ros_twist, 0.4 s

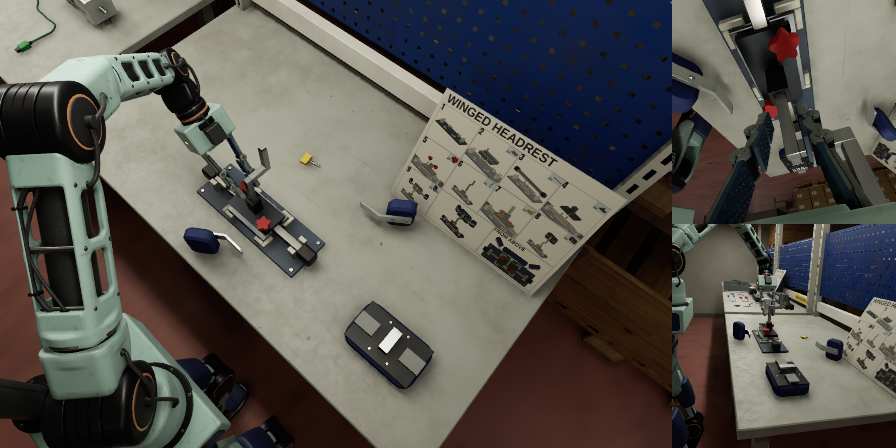R 444 243 1001, 2 -53 -85, 100 1 1, 30. Base. Camera 210 -247 1830, 33 30 -90, 68 -73 0

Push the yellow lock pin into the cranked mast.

twist: {linear: {x: 0.000, y: 0.012, z: 0.019}, angular: {x: 0.00, y: 0.00, z: 0.00}}
gripper: {position: 0.030}
cmd_vel: {linear: {x: 0.000, y: 0.000}, angular: {z: 0.000}}
